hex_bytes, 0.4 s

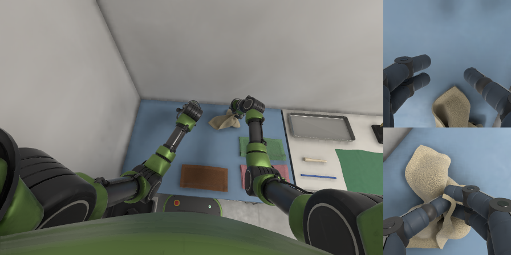R 265 857 526, 14 97 21, 72 4 -69, 0, tips 0 -5 141, 12 5 144, -12 7 144. L 8 840 482, 1 99 10, 6 -10 99, 37, tips 0 28 145, 12 -26 147, -12 -27 147. Base. Head 6 63. Camera 1752, 0 89 45, 100 0 0

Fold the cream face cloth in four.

85A8FD7EF8D376FAE4FFF8008008008008008008008008005EC6AC82787D7FE829B41800800800800800800800800800800800800800800
